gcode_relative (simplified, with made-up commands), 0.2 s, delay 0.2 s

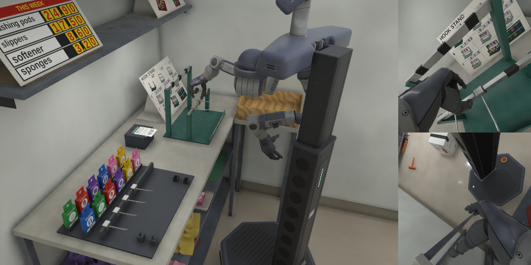R 147 -230 -22, -10 -90 -43, -49 42 -76, 96, tips 15 -12 123, 21 106 124, 4 106 125, -13 107 122, -28 104 102. L 578 -48 195, 0 2 -100, -92 -39 -1, 18, tips 15 -24 124, 15 -70 125, 6 -43 74, -10 -41 65, -21 -40 58. Base. Camera -536 1167 944, 58 -64 -51, -74 -68 1

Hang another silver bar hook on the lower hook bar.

T2 G91 G1 X-18.7 Y42.7 Z8.3 A-0.5 B-0.3 C0.3 S17.3
T2 M100 (little) -0.4 1.1 0.8
